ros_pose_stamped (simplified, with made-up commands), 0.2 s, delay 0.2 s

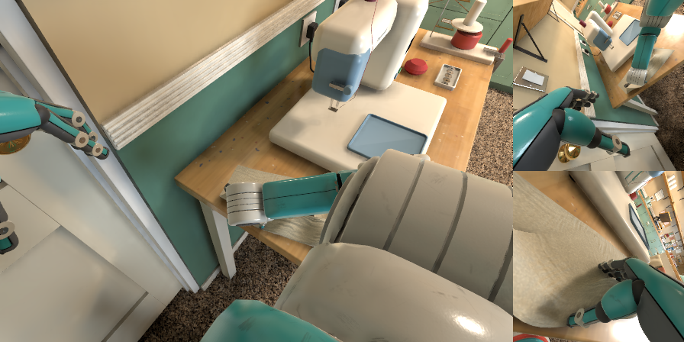R 195 -302 770, 0 -1 -100, -29 -96 1, 63, tips 10 -7 81, 14 70 82, 3 70 83, -8 70 80, -19 68 67. L 247 -67 1109, 0 0 -100, -26 97 0, 63, tips 10 8 81, 14 -69 82, 3 -70 83, -8 -70 80, -19 -69 68. Head -55 52. Camera 81 -63 1256, 35 -50 -79, -82 -57 0
right_pose: {position: {x: 0.1953, y: -0.3021, z: 0.7703}, orientation: {x: 0.989, y: -0.149, z: -0.001, w: 0.006}}
right_gripper: {position: 0.0634}
right_thumb: {thumb_x: 0.0103, thumb_y: -0.0074, thumb_z: 0.0812}
right_index: {index_x: 0.0138, index_y: 0.0700, index_z: 0.0818}
right_middle: {middle_x: 0.0028, middle_y: 0.0701, middle_z: 0.0827}
right_ring: {ring_x: -0.0079, ring_y: 0.0701, ring_z: 0.0801}
right_little: {little_x: -0.0186, little_y: 0.0684, little_z: 0.0672}
left_pose: {position: {x: 0.2467, y: -0.0672, z: 1.1094}, orientation: {x: 0.131, y: -0.991, z: -0.001, w: 0.001}}
left_gripper: {position: 0.0634}
left_thumb: {thumb_x: 0.0099, thumb_y: 0.0076, thumb_z: 0.0813}
left_index: {index_x: 0.0139, index_y: -0.0694, index_z: 0.0821}
left_middle: {middle_x: 0.0026, middle_y: -0.0697, middle_z: 0.0827}
left_ring: {ring_x: -0.0083, ring_y: -0.0702, ring_z: 0.0802}
left_little: {little_x: -0.0186, little_y: -0.0687, little_z: 0.0676}
head: {pan: -0.960, tilt: 0.908}

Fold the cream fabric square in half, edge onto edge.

right_pose: {position: {x: 0.1958, y: -0.3022, z: 0.7693}, orientation: {x: 0.989, y: -0.149, z: -0.001, w: 0.006}}
right_thumb: {thumb_x: 0.0102, thumb_y: -0.0077, thumb_z: 0.0811}
right_middle: {middle_x: 0.0027, middle_y: 0.0698, middle_z: 0.0828}
right_little: {little_x: -0.0186, little_y: 0.0685, little_z: 0.0671}
left_pose: {position: {x: 0.2468, y: -0.0673, z: 1.1094}, orientation: {x: 0.131, y: -0.991, z: -0.001, w: 0.000}}
head: {pan: -0.962, tilt: 0.905}
